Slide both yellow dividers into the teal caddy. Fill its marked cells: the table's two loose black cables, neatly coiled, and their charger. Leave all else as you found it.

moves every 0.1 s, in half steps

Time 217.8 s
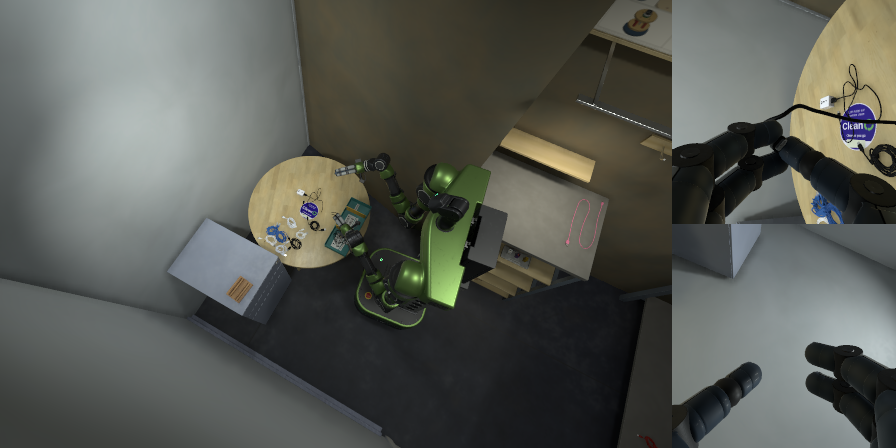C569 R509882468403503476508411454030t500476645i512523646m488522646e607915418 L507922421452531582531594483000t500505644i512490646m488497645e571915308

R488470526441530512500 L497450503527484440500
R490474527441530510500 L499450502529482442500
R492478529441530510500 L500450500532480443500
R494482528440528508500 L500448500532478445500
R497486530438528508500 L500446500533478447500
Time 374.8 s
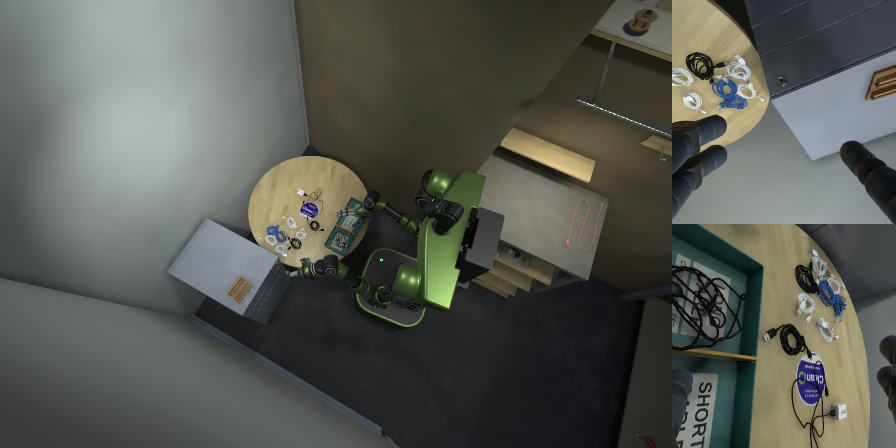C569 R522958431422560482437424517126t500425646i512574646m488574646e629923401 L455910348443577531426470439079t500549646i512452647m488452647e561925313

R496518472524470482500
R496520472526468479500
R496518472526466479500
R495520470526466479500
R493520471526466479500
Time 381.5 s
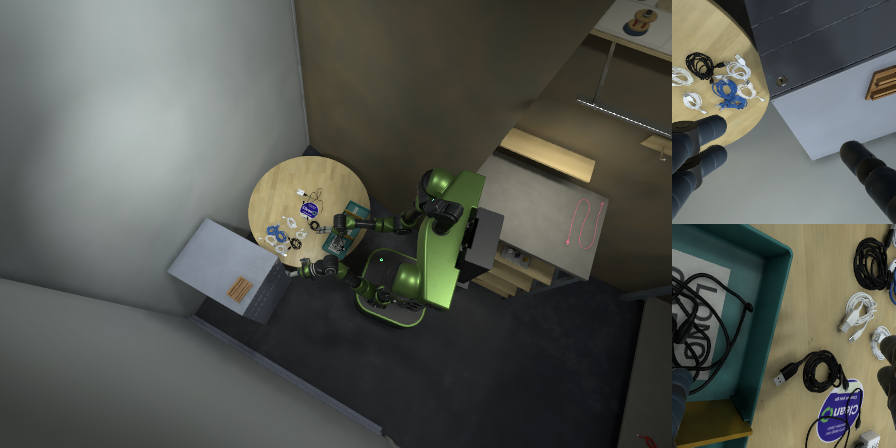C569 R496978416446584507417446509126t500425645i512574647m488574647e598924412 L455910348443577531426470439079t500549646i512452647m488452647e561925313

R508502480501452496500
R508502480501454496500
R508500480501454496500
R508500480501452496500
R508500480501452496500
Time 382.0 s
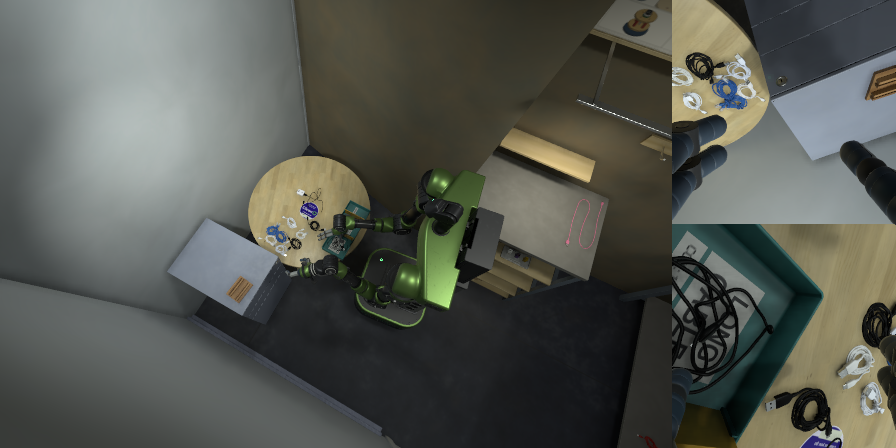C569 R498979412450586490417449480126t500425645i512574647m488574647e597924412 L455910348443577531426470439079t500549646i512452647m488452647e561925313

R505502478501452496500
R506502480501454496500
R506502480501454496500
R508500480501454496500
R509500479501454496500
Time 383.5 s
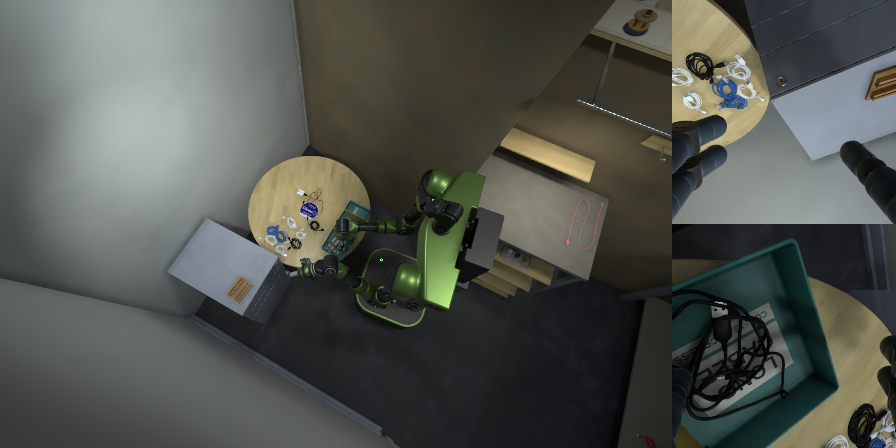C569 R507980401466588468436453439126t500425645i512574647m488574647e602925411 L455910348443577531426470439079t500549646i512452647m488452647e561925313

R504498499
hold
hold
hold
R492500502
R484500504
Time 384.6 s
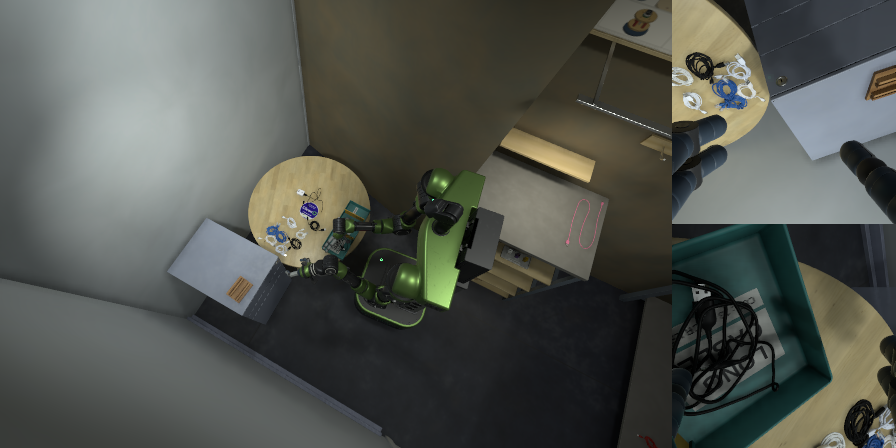C569 R503980401466588468436453439126t500425645i512574647m488574647e596924411 L455910348443577531426470439079t500549646i512452647m488452647e561925313

R475500508500506502500
R475500508500512500500
R475500508500516500500
R475500508500518500500
R476500510500518500500
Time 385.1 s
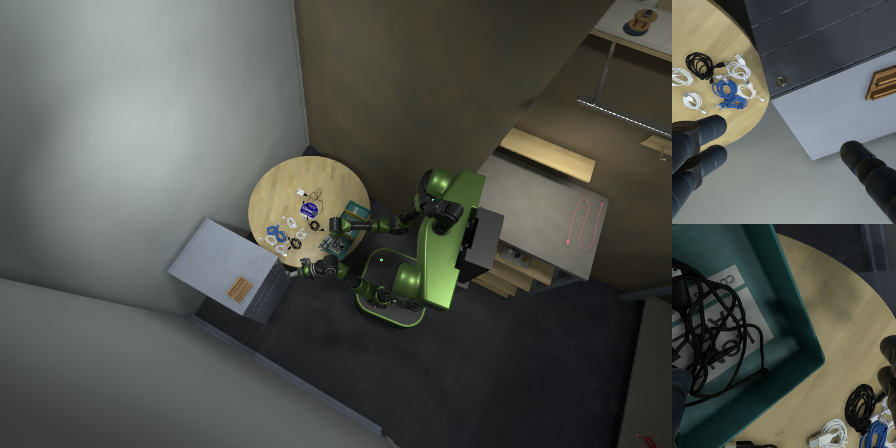C569 R497980403464588471431453445126t500425645i512574647m488574647e591923411 L455910348443577531426470439079t500549646i512452647m488452647e561925313

R476498510500518502500
R478500509500518500500
R475500508500518500500
R475498508500518500500t500500501
R476500510500518500500
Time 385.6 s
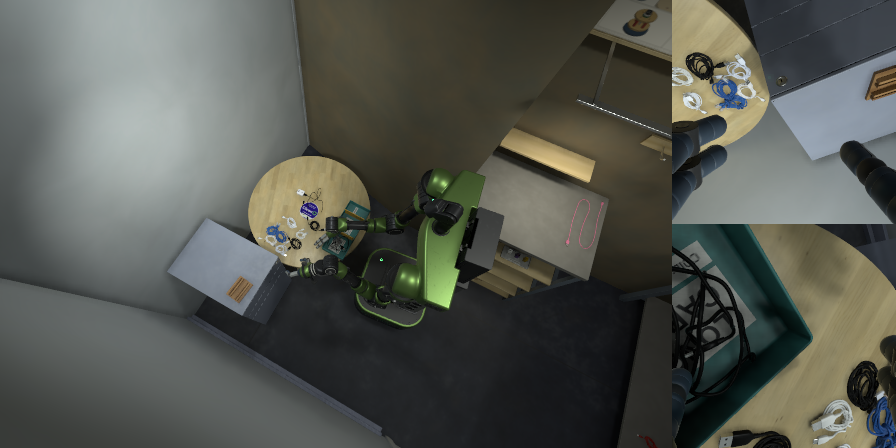C569 R491981405460589476424454454126t500425645i512574647m488574647e587922411 L455910348443577531426470439079t500549646i512452647m488452647e561925313

R478498509500518502500
R483498508t500501500
R493498504
hold
Rt500500499
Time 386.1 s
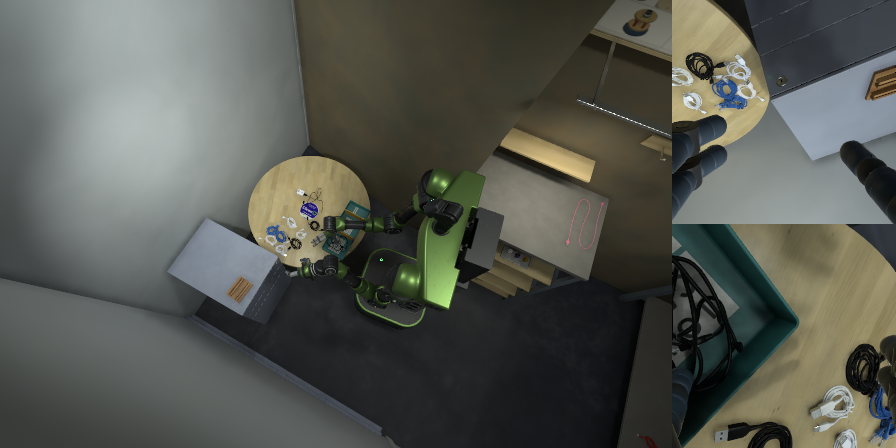C569 R488980407458588479421453460126t500425646i512574647m488574647e584921411 L455910348443577531426470439079t500549646i512452647m488452647e561925313

hold
hold
R507490503
R512480505
R515470511
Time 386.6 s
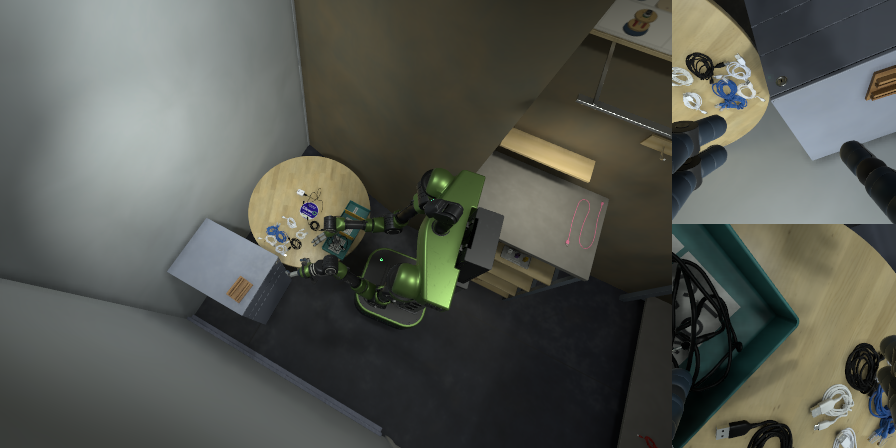C569 R489979407458588479421453460126t500425645i512574647m488574647e585921411 L455910348443577531426470439079t500549646i512452647m488452647e561925313

R517464512
R520460514497502505500
R522454515496506509500
R527448520493508512500
R533442525493510514500
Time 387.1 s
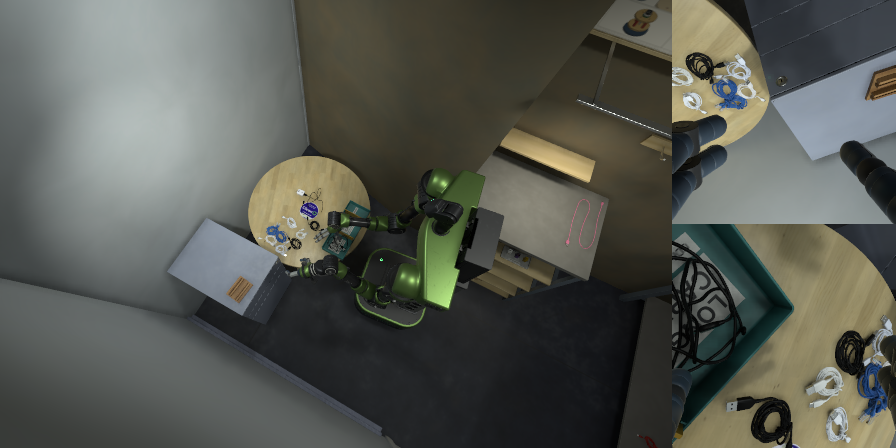C569 R493971410454586479422449463126t500425645i512574647m488574647e591923412 L455910348443577531426470439079t500549646i512452647m488452647e561925313

R545446535492512516500
R556452544490516519500
R571460557486520520500
R579462566486522520500
R584464569486522520500
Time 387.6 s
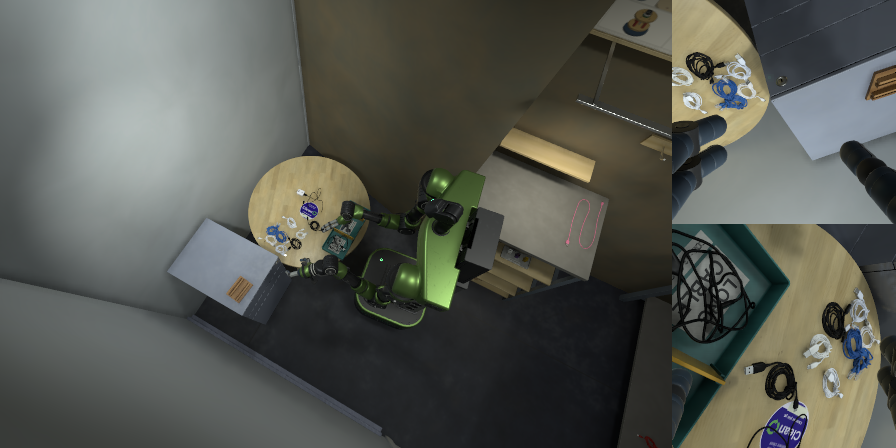C569 R503961419442579478425438475126t500425645i512574647m488574647e607925412 L455910348443577531426470439079t500549646i512452647m488452647e561925313

R581466565486522520500
R558474546
hold
hold
R500500502500502500500
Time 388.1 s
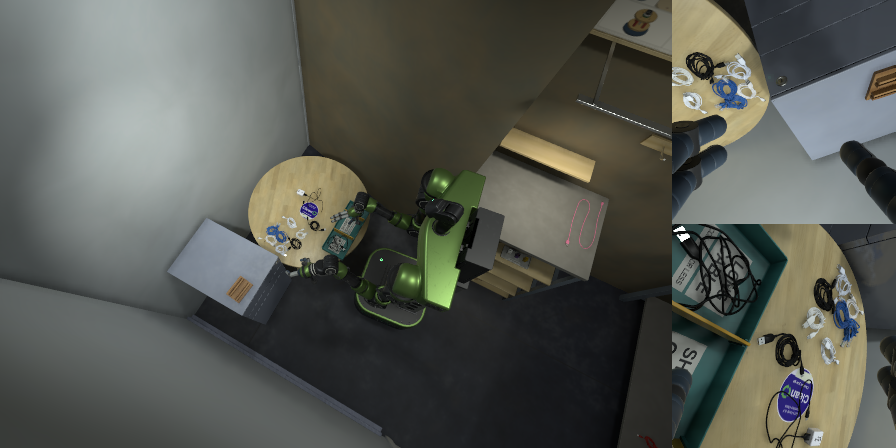C569 R515956429432571480430430488126t500425645i512574647m488574647e619925409 L455910348443576531426470439079t500549646i512452647m488452647e561925313

hold
hold
R502498500
R508498498492504502500
R516500498480512503500
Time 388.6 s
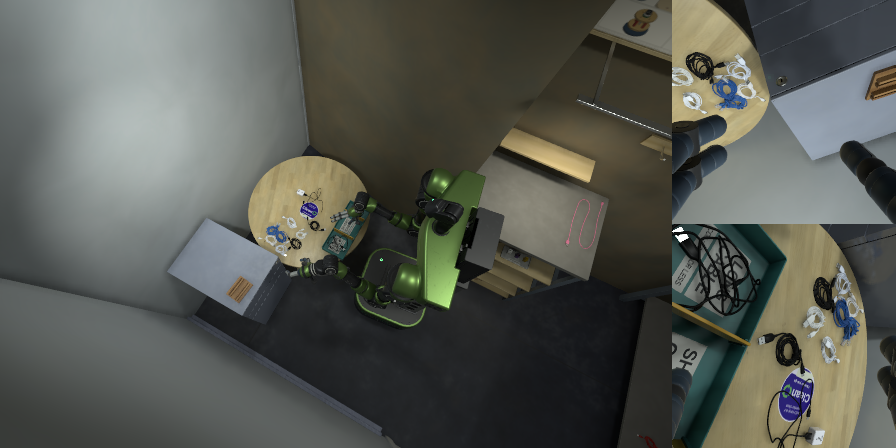C569 R515956429432570480430429489126t500425645i512574647m488574647e619925409 L455910348443577531426470439079t500549646i512452647m488452647e561925313

R524502498468522505500
R529504499462526505500
R530502497460528505500
R530502497460528505500
R530504497460528505500
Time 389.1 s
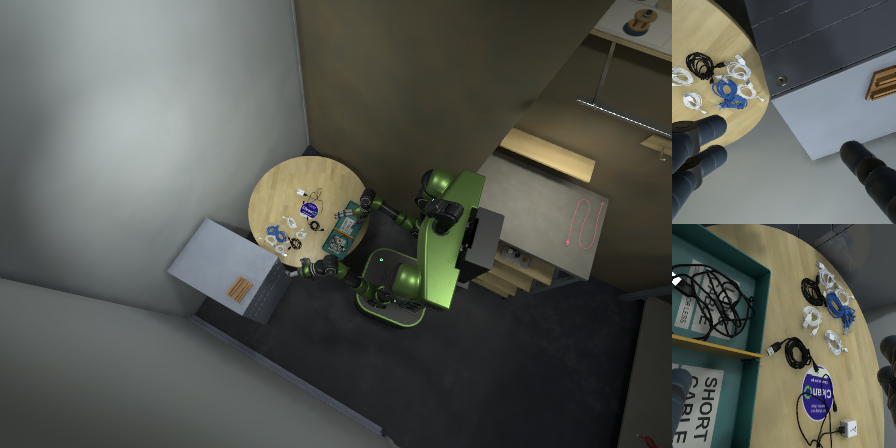C569 R521956429425561475434429523126t500425645i512574647m488574647e624924405 L455910348443577531426470439079t500549646i512452647m488452647e561925313

R530504497460526505500
R530504497460526505500
R530502497460528505500
R530502497460528505500
R530504497460528505500
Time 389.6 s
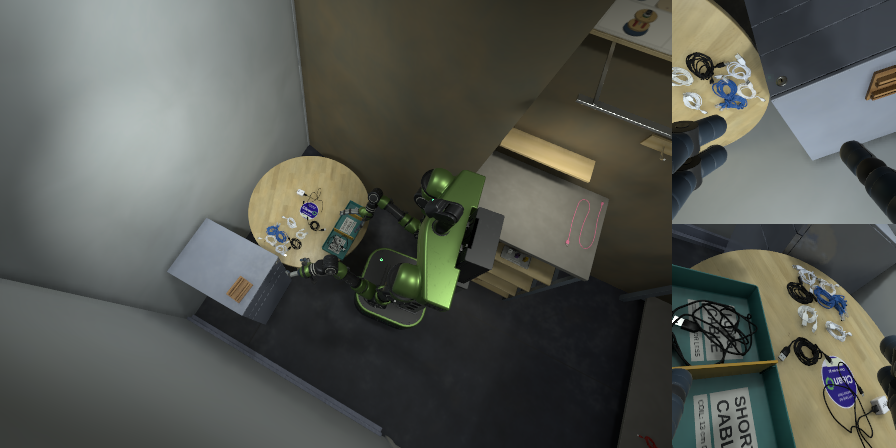C569 R526957428419552475443437552126t500425645i512574647m488574647e629923398 L455910348443577531426470439079t500549646i512452647m488452647e561925313

R528504497460528505500
R530504497460528505500
R524502498466522506500
hold
hold
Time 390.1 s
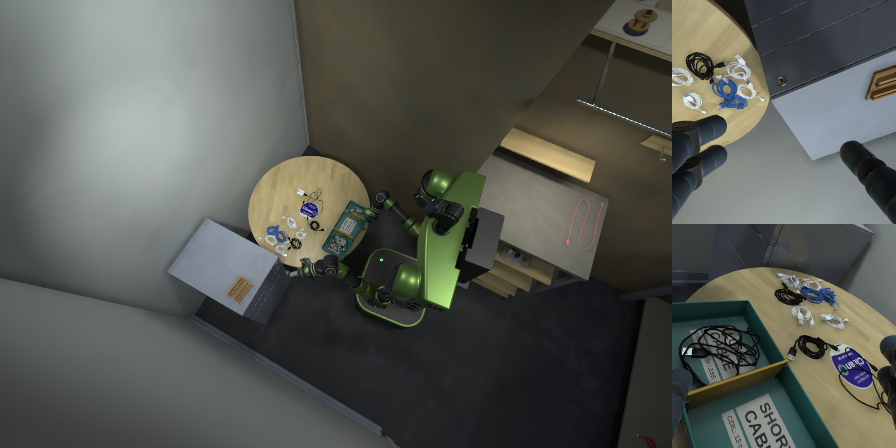C569 R531957428412542477457452576126t500425645i512574647m488574647e631921391 L455910348443577531426470439079t500549646i512452647m488452647e561925313

R502500500498502500500
hold
hold
L501502522514498499500i500501500m500501500
L500506543530496495500t500496500i500503500m500503500
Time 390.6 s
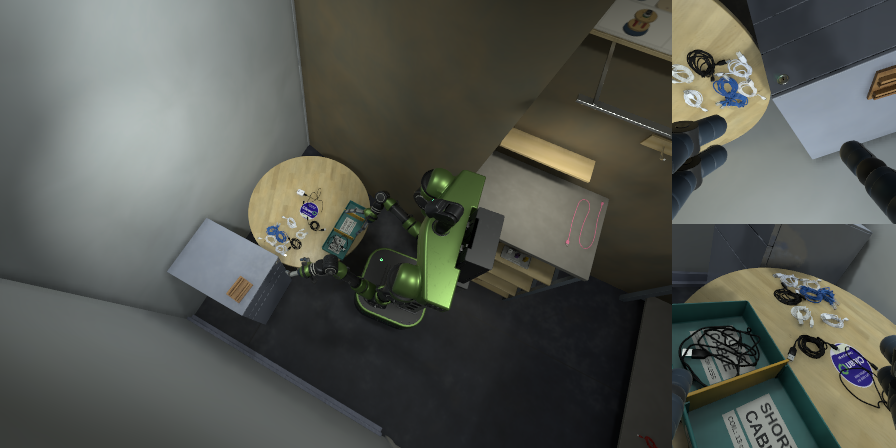C569 R531958428412542477457452577126t500425645i512574647m488574647e631921390 L455910349443576532427471439079t500549646i512452647m488452647e561925313

L500510562541494492500t500498500i500502500m500502500
R502498500 L501508564545492491500t500496500i500503500m500503500
L501508564547490491500t500499500
L502504561547490491500t500496500i500504500m500504500
L502504559547490489500t500499500i500502500m500502500
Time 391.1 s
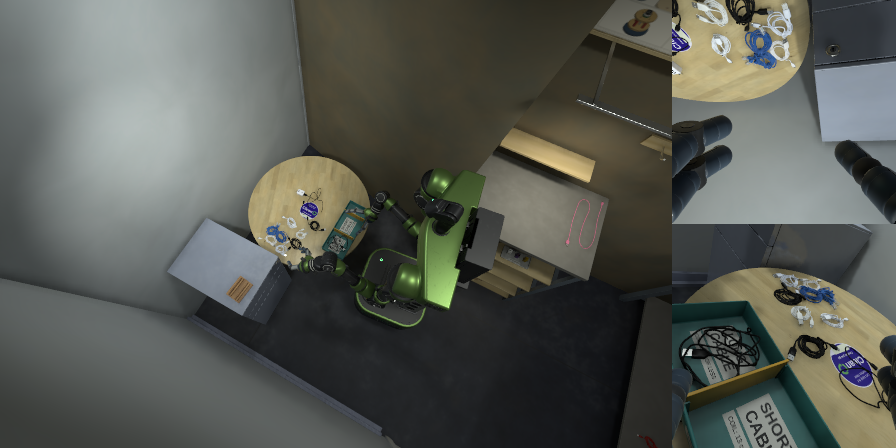C569 R531957428412542478457452577126t500425645i512574647m488574647e631921390 L454912364445565553430499428071t500544646i512456647m488456647e560925314

L501504557544488487500t500495499i500504500m500504500
L501504555544488487500t500500499i500501500m500501500
L502502551544486486500t500495500i500504500m500504500
L501502549544486486500t500500501i500501500m500501500
L501502547541486484500t500499500
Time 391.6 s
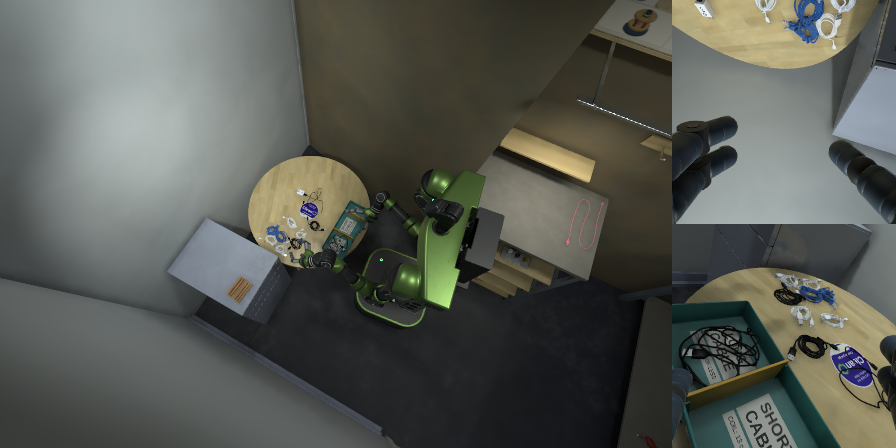C569 R531957428412542477457452577126t500425645i512574647m488574647e631921390 L454912375445551566439529427064t500541646i512459647m488460647e559925315

L501504547541484484500i500501500m500501500
L502504543541484482500i500501500m500501500
L501504541541482482500t500495500i500504500m500504500
L501504539539482481500t500497500i500503500m500503500
L500506537539482481500t500495500i500504500m500504500
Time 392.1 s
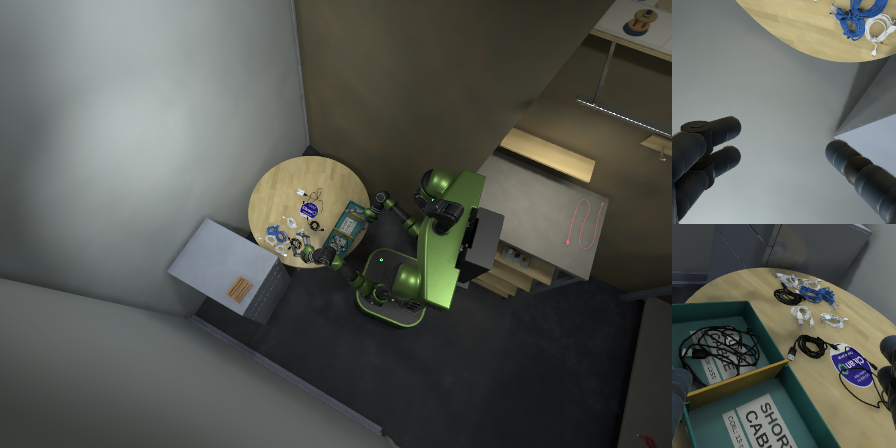C569 R531957428412542478457452577126t500425645i512574647m488574647e631921390 L454913385442538572454557433059t500538645i512462647m488462647e558924316

L500506535538482479500t500499500i500502500m500502500
L501508531538480477500t500495500i500504500m500503500
L501508531536478477500t500499500i500501500m500501500
L501512529535478475500t500496500i500503500m500503500
L500514527533478476500t500499500i500501500m500501500
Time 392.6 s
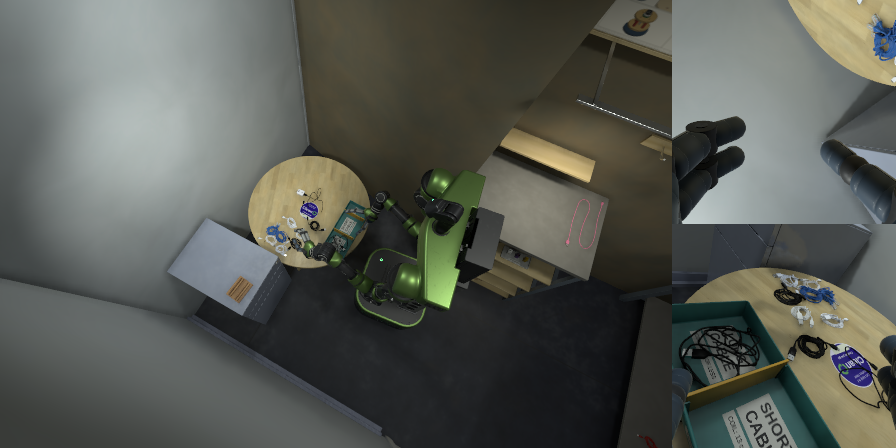C569 R531957428412542478457452577126t500425645i512574647m488574647e631921390 L454915391437529572472578444053t500535645i512465647m488465647e557924318

L502516524533478476500t500501500m500502500
L503516520529478477500t500501500m500501500
L503510514521484483500
hold
hold
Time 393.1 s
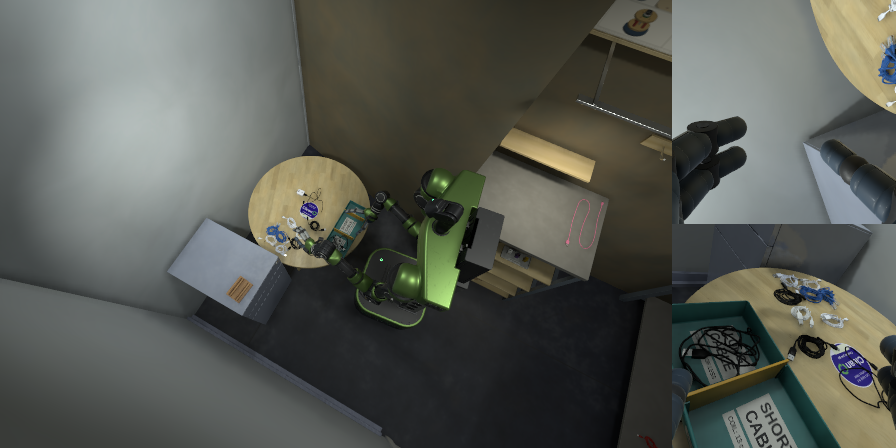C569 R531957428412542477457452577126t500425645i512574647m488574647e631921390 L454918395431526568492590458051t500535645i512466647m488466647e557924319

hold
L502500500500500500500
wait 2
L501506506510492491500t500498500i500502500m500502500
L503514512519484483500t500494499i500505499m500505499
L504520516527476475500t500497500i500502500m500502500
L506524515526474471500t500493499i500506499m500506499
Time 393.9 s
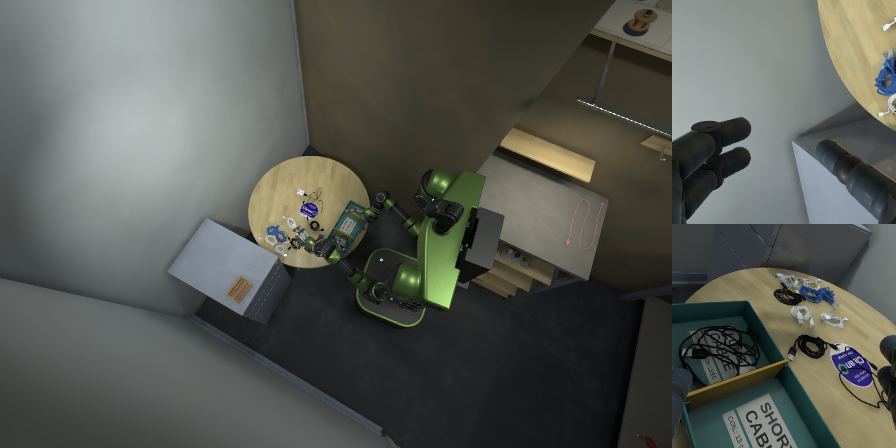C569 R531957428412542477457452577126t500425645i512574647m488574647e631921390 L454920397428526564504594467045t500531645i512469646m488469646e557924319

L506528515526472469500t500499500i500501500m500501500
L508528515526472469500t500501500m500500501
L509532512524472470500t500502501i500500501m500500501
L511532512524472470500i500499500m500499500
L512536509521472468500t500496500i500503500m500503499
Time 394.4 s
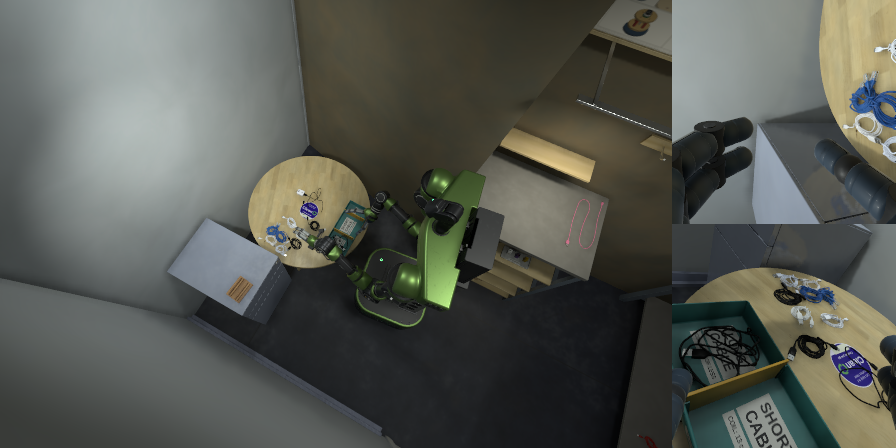C569 R531957428412542477457452577126t500425645i512574647m488574647e631921390 L455927400422532554530595488043t500530646i512470647m488471647e556924321

L514536509519470469500t500497500m500503500
L518538508519470469500t500496499i500504499m500504499
L520540508517470467500t500499500i500503500m500502500
L522542507517470467500t500497500i500502500m500502500
L524540505515470466500t500493498i500505499m500504499
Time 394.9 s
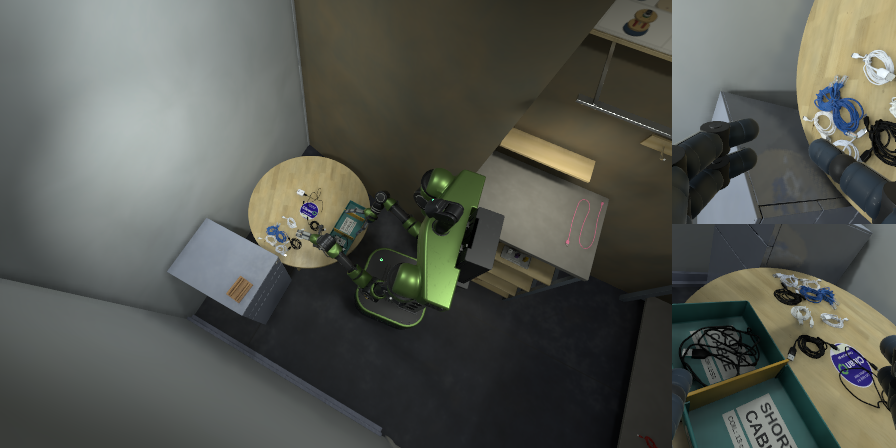C569 R531957428412542477457452577126t500425645i512574647m488574647e631921390 L459936401420544541552585509034t500526645i512475646m488474646e555923322

L528542506513470466500t500499500i500501500m500501500
L530542505511470467500t500495499i500504499m500504499
L532544505511468467500t500501501i500499501m500500501
L533544502509468467500t500495499i500503500m500503500
L537542501508468465500t500501501i500499501m500499501
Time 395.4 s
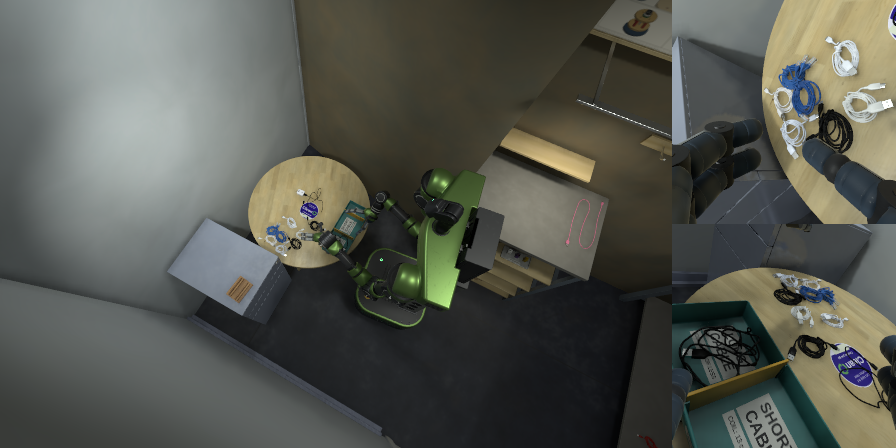C569 R531957428412542477457452577126t500425645i512574647m488574647e631921390 L465946402425561527566569529026t500521644i512477646m488477646e555923324

L541542501506468466500t500496499i500503499m500503499
L543542500506468466500t500501501i500502500m500502500
L547542499504468464500t500498500
L549542501502468465500t500501501i500501501
L551538500500468465500t500498500i500501500m500501500
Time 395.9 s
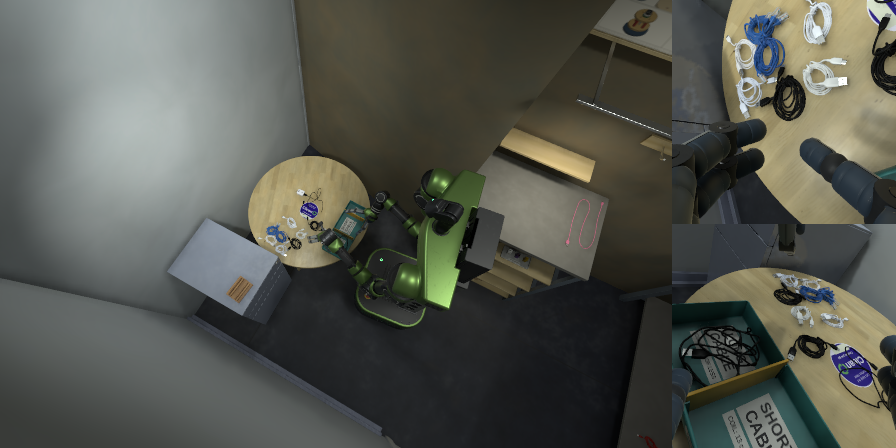C569 R531957428412542477457452577126t500425645i512574647m488574647e631921390 L475955402438578513573550547024t500520645i512479646m488479646e554923325

L553538500498468466500t500493498i500505499m500505499
L557534499498468466500t500500501i500501500m500499500
L559534498498468466500t500497499i500503499m500502499
L561532498496468466500t500501501i500501501m500501501
L563530497494468465500t500499500i500501500m500501500
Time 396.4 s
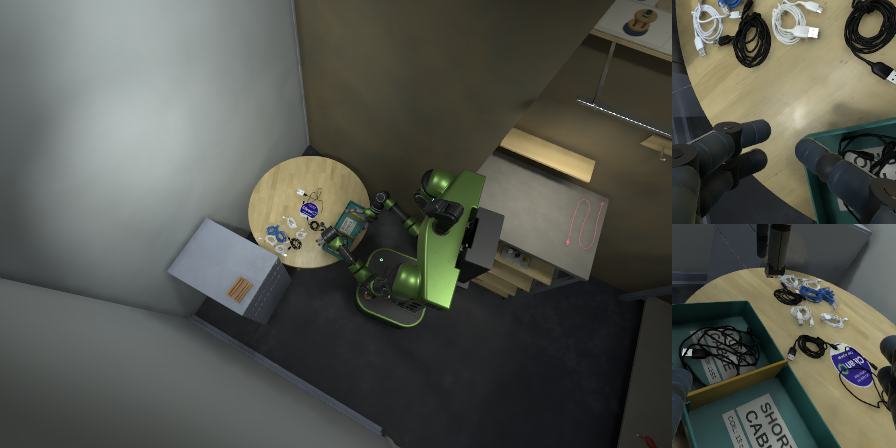C569 R531957428412542477457452577126t500425645i512574647m488574647e631921390 L487963401458591498570533564018t500517645i512482646m488482646e554922327

L565526497492468465500t500495498i500503499m500503499
L567524496492468465500t500501500i500500501m500501500
L563524495490470467500t500497499i500503499m500503499
L547534497493478477500t500501502i500501501m500500501
L524544498t500500501i500502499
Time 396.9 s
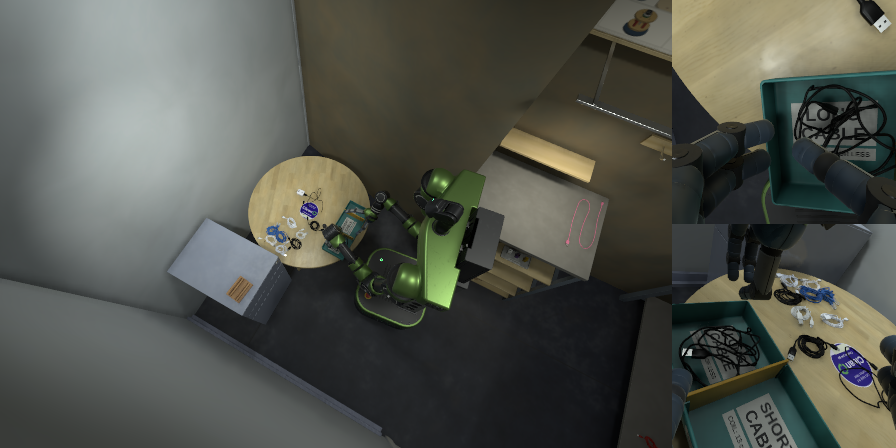C569 R531957428412542477457452577126t500425645i512574647m488574647e631921390 L499968400480597486562523575013t500514644i512485646m488484645e554922329

L510554500t500494498i500505498m500504499
L502554500t500499500i500501500m500500501
L501538498t500495498i500503499m500504499
L501520498502500500500t500504502i500498502m500500501
hold
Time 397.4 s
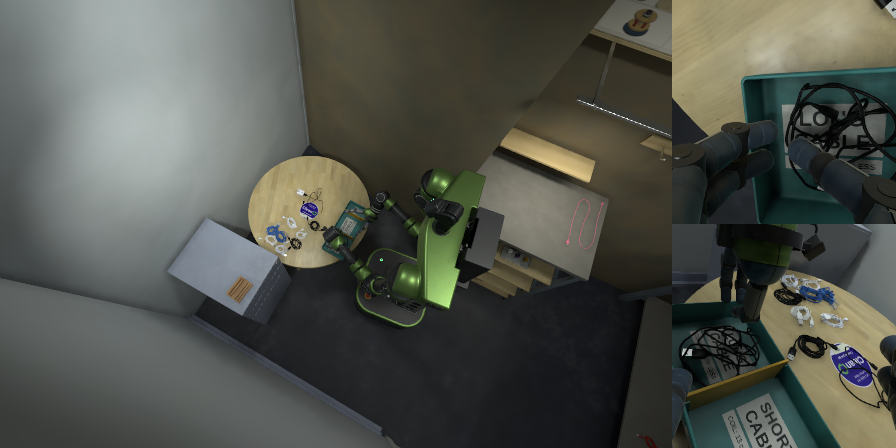C569 R531957428412542477457452577126t500425645i512574647m488574647e631921390 L500978400482597486561523576009t500513644i512487646m488486646e554922328

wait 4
L500498498
hold
hold
L500514500
L502530500
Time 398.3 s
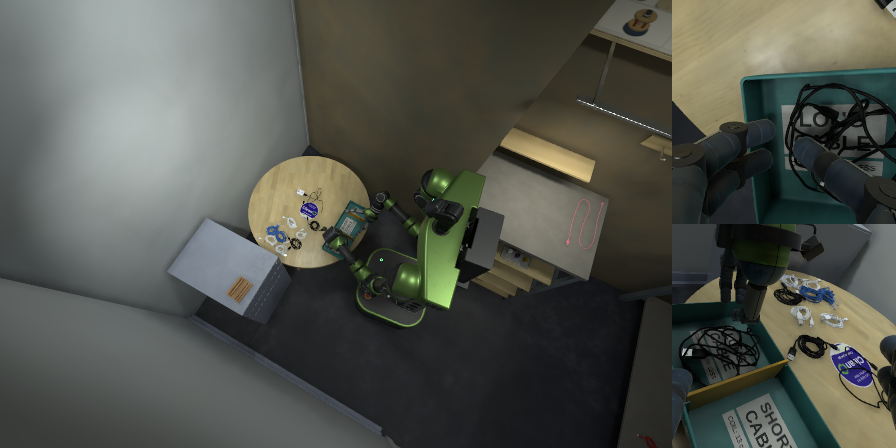C569 R531957428412542477457452577126t500425645i512574647m488574647e631921390 L500979400482597486561522576013t500515646i512485647m488485646e554922328

L502542500
L502542500
L502536500
L502532500
L501526498
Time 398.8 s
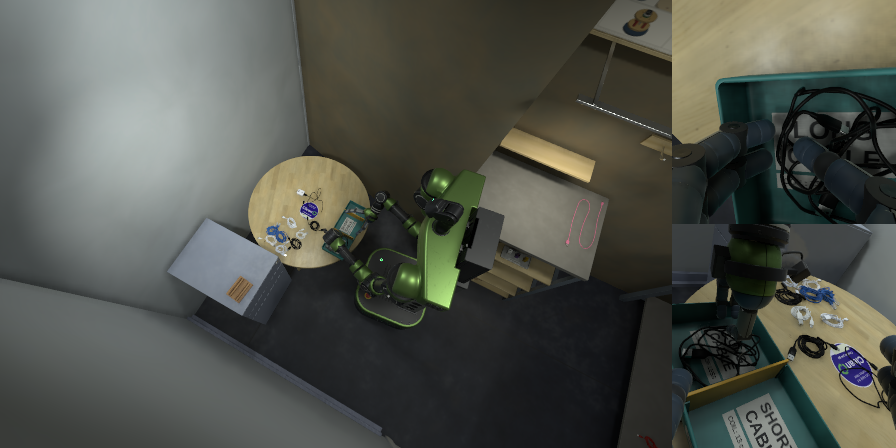C569 R531957428412542477457452577126t500425645i512574647m488574647e631921390 L501987400482597486561522576013t500515646i512485647m488485646e554922328

L501522498
L501514498
hold
L500502500
Lt500495500i500505500m500503501
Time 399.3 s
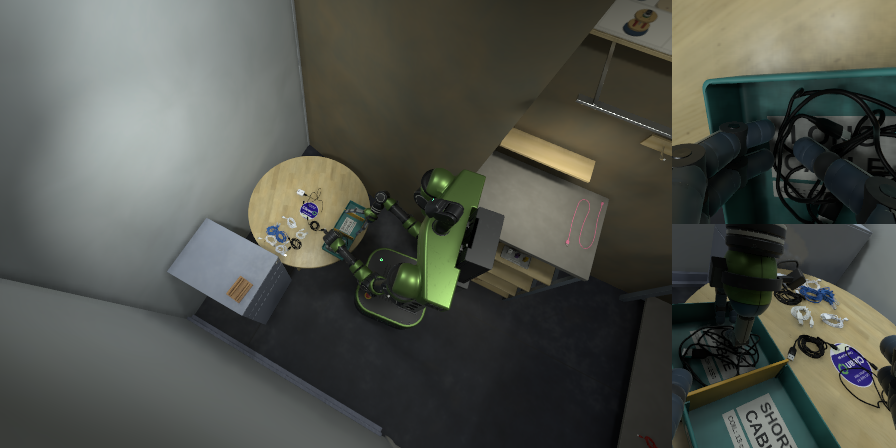C569 R531957428412542477457452577126t500425645i512574647m488574647e631921390 L501990400482597486561522576012t500515646i512485647m488486646e554922328

Lm500504501
Lt500494500i500506500m500505500
Lt500494500i500506500m500506500
Lt500494500i500506500m500506500
Lt500494500i500506500m500506500
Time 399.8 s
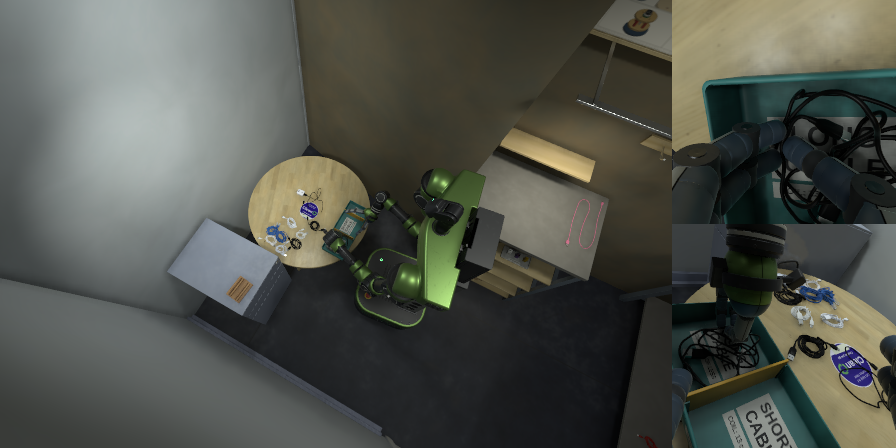C569 R531957428412542477457452577126t500425645i512574647m488574647e631921390 L500990400482597486561522576000t500508646i512493647m488492648e554922328

Lt500493499i500507499m500507499
Lt500495498i500504498m500504498
Lt500490495i500509496m500509496
Lt500485492i500512494m500513494
Lt500484492i500513494m500514494
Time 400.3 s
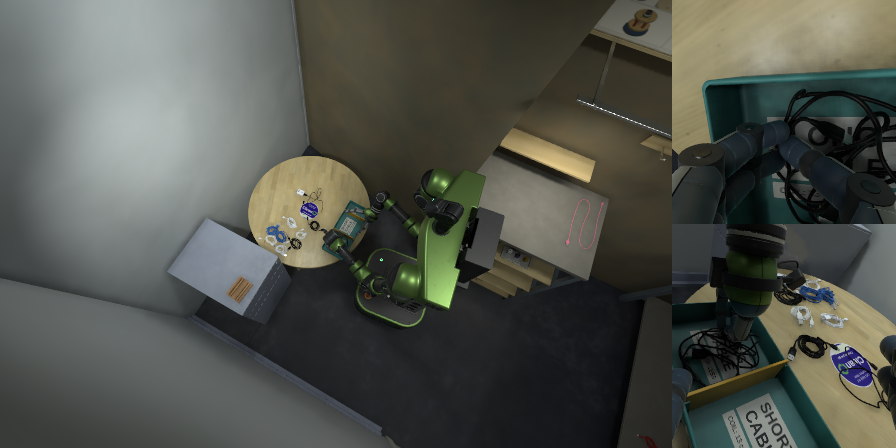C569 R531957428412542477457452577126t500425645i512574647m488574647e631921390 L501990400482597486561522576000t500506646i512495647m488495647e554922328

hold
hold
L501488498
L501476498
L501468498
L500464500
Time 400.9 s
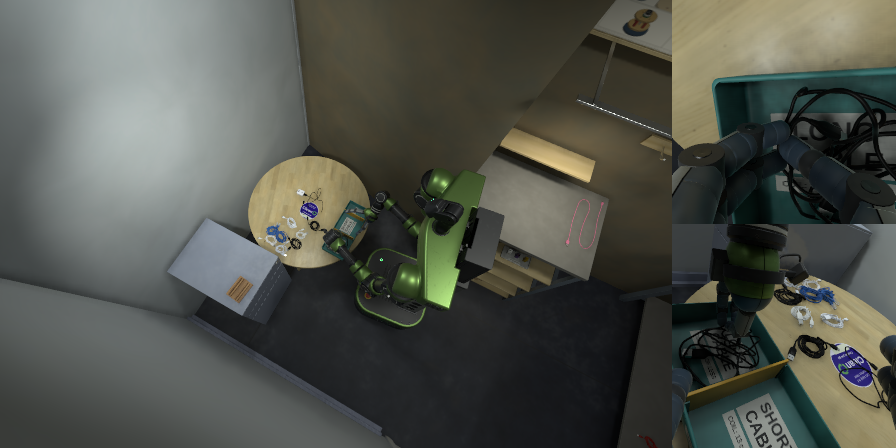C569 R531957428412542477457452577126t500425645i512574647m488574647e631921390 L501987400482597486561522576000t500506646i512495647m488496647e554922328

L500464500
L500466500
L502476500
hold
hold
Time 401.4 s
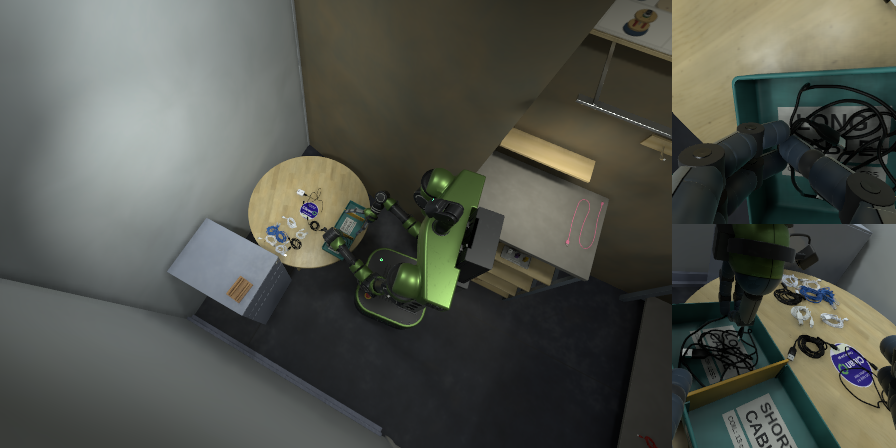C569 R531957428412542477457452577126t500425645i512574647m488574647e631921390 L501981400482597486561522576000t500506646i512495647m488496647e555922328

L500498498
hold
hold
hold
R499476513489510498500t500502501i500499500m500499500 L506478501512508505500
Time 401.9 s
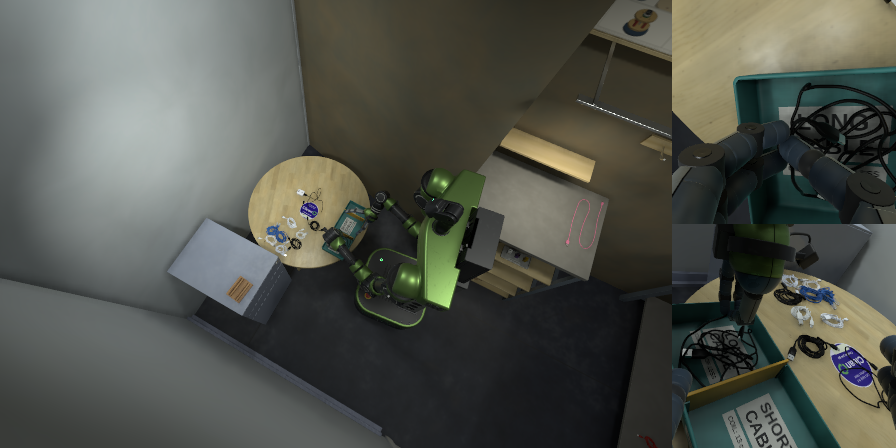C569 R531957428412542477457452577126t500425645i512574647m488574647e631921390 L500981400482597486561522576000t500506646i512495647m488496647e555922328

R494454528478520495500t500506502i500496501m500496501 L513456501521514509500
R493436539470526493500t500504500i500497500m500497500 L517438502530520513500
R491430541466528494500t500508500i500492500m500492500 L517432502534522513500
R492430543466530494500t500509499i500490499m500489499 L515432503534522513500
R492430543466530494500t500502500i500499500m500499500 L515432503534522513500
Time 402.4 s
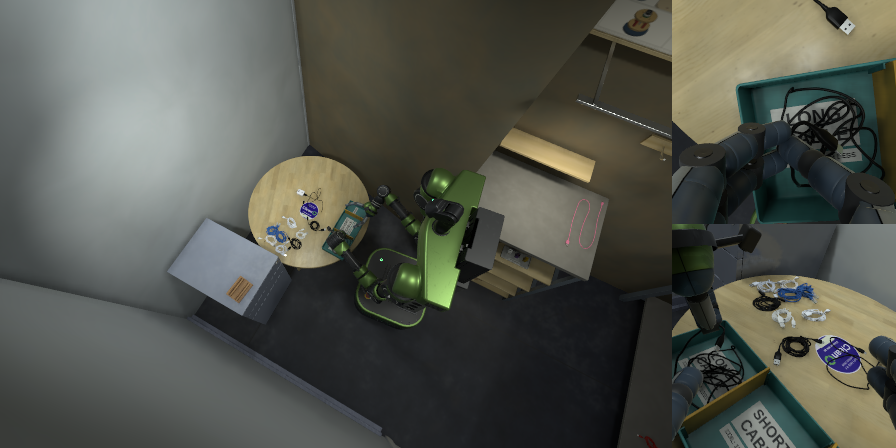C569 R530947434411542483468468589117t500433646i512567647m488567647e627922392 L503971401475597505568514572000t500505646i512496647m488496647e561924319

R490430544466530494500t500501500i500500499m500500499 L515432503534520515500
R490430544466530494500t500508500i500493500m500493500 L515430503535520516500
R492430543466530494500t500511500i500489500m500489500 L513430501533516517500
R492430543466530494500t500511500i500489500m500488500 L511428502533512519500
R492428543466530496500t500510500i500489500m500489500 L509428502534508521500
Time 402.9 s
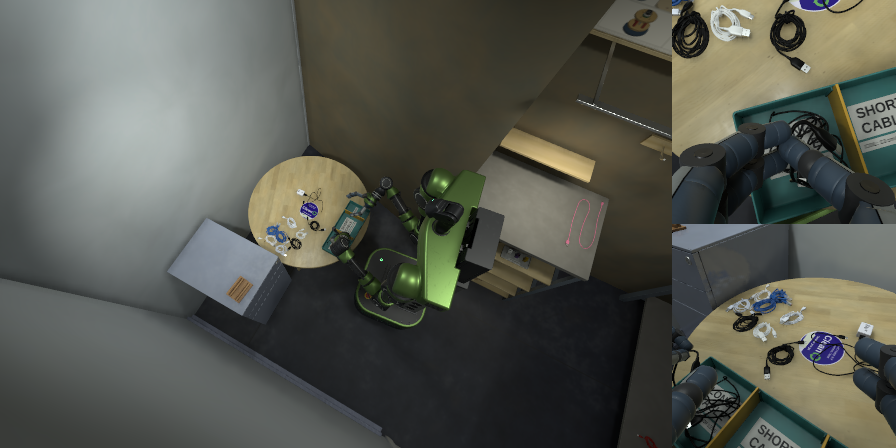C569 R528932445411545493490496599094t500445646i512556647m488555647e622923396 L505955403466588534577505564000t500505646i512496647m488497647e568925311

R492428543466530496500t500502500i500498500m500498500 L509426502534506523500
R492428543466530494500t500507500i500495500m500496500 L509424502534506523500
R492430543466530494500i500494500m500494500 L509422502534506523500
R491430541466530494500t500511500i500489500m500489500 L509422502534506523500
R492430543466532494500t500511500i500488500m500488500 L509424502536506522500
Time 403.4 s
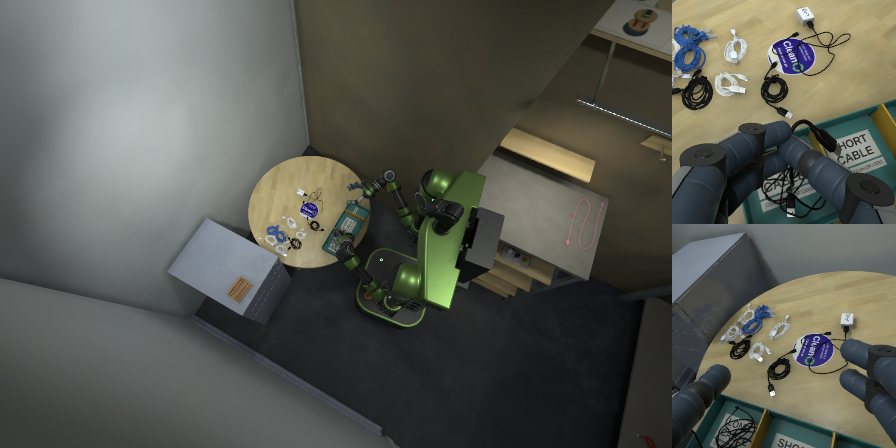C569 R526917454412548501512520597073t500455646i512546647m488545647e617925402 L507939404455570556579502561000t500505646i512496647m488497647e576925303

R492428543466532494500t500511500i500488500m500488500 L509424502536506522500
R490428544466530494500t500502500i500498500m500498500 L507424503534506523500
R492428543466530496500t500507498i500495499m500495499 L507424503534506523500
R490430544468530495500t500507500i500493500m500493500 L507424503534508523500
R492428543468532493500t500511500i500488500m500488500 L507426503534508523500
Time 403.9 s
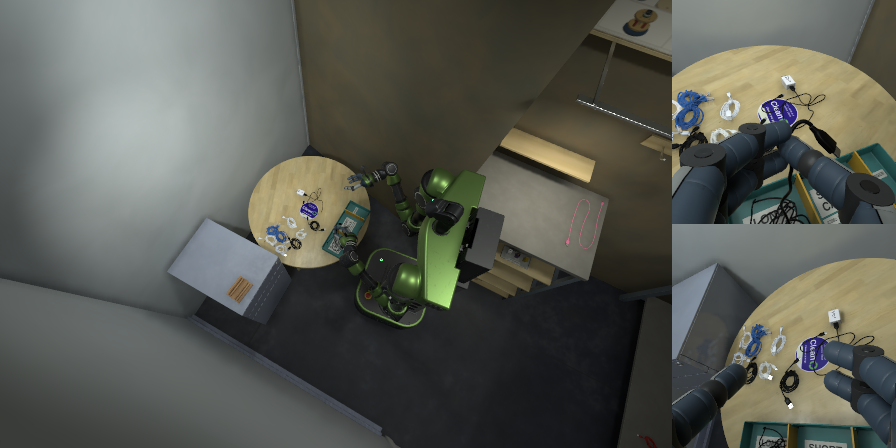C569 R523902464416554507534542584050t500467645i512534646m488534646e612925411 L508923405449546573582500557000t500505646i512496647m488497647e581924298

R491432541468530493500t500501500i500499500m500499500 L507424503534506523500
R494450528t500505499i500496499m500496499 L507426503534506523500
R497474515487510499500t500501500i500499500m500499500 L505428503534506521500
R501492504496504501500t500505499i500495499m500495499 L504448501524504515500
Rt500508498i500493499m500493499 L504472499514502509500
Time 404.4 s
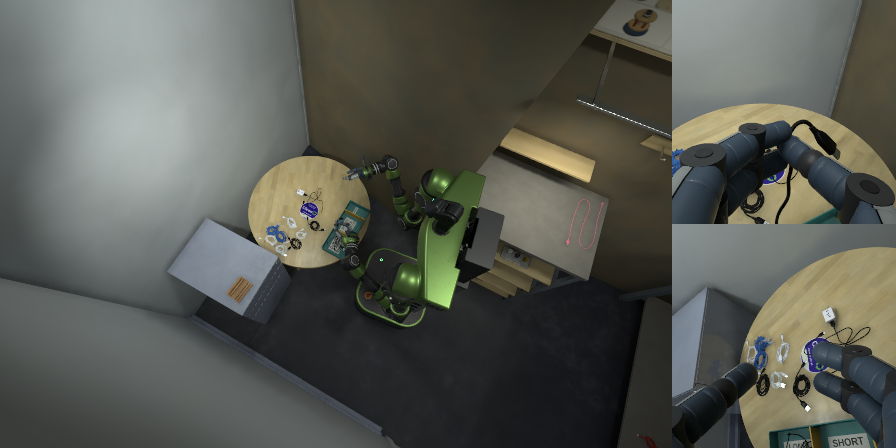C569 R522894470419558510546553572038t500473645i512528646m488528646e608925418 L509908406447522582584500554000t500505646i512497647m488497647e584923296

Rt500499500i500500501m500500501
Rt500502500i500498500m500498500 L502498500
R501498498t500498502i500500501m500500501
Rt500502500i500497499m500498499
Rt500507499i500494499m500494499
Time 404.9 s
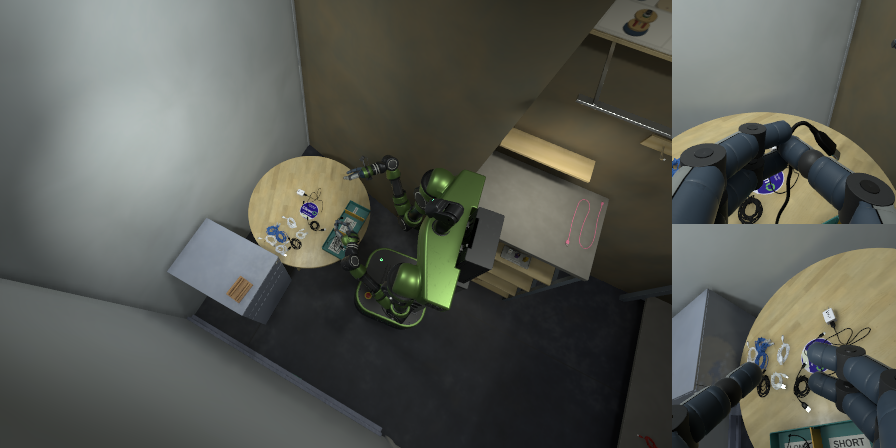C569 R522893470419557510546553571031t500476645i512524646m488524646e608925418 L509906406447517583584500554000t500505646i512497647m488497647e585923296

Rt500499500i500499500m500500501
Ri500501501m500501501 L500486500505500503500
L499460504514500509500
L497434507522500515500
Ri500501500 L496420509527500518500
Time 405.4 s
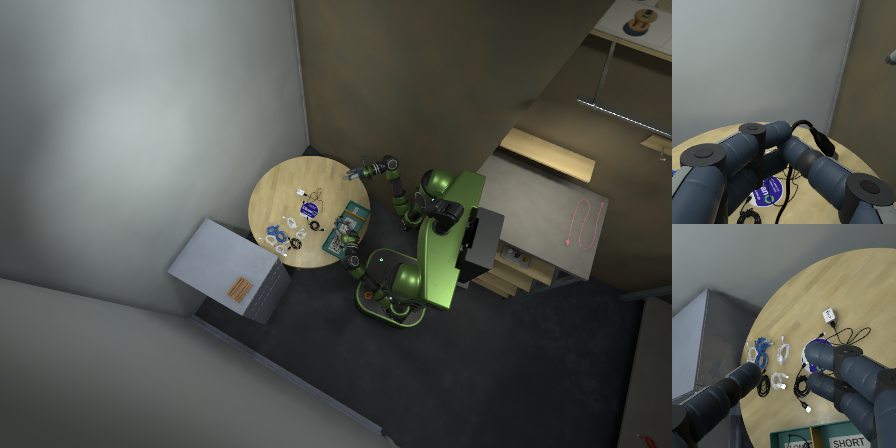C569 R522893470419557510546553571031t500475645i512523647m488523647e608925418 L509901407447510584584500554000t500505646i512497647m488497647e584923296

L494414510529500518500
L494414510531500519500
L494412510531500519500
L494414510531500519500
L494412510531500519500
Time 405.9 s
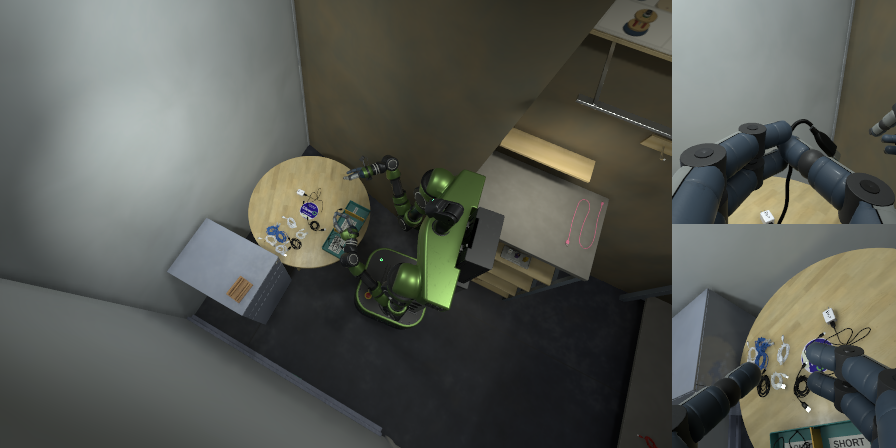C569 R522893470419557510546553571031t500475645i512524647m488524647e608925418 L507885409447487584584500554000t500505646i512497647m488497647e580924300

L494414510531500519500
L494414510531500519500
L494414510531500519500
L494414510529500520500
L496414509527500518500
